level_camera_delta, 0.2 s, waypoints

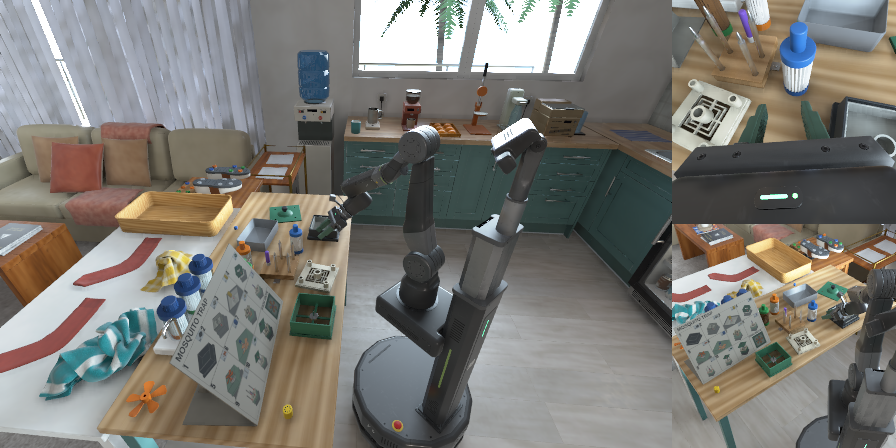R -64 775 1121, -75 65 -15, -20 0 98, 43. Base. Camera 876, 0 55 84, 100 0 0

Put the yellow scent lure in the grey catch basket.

R496500445500487500500
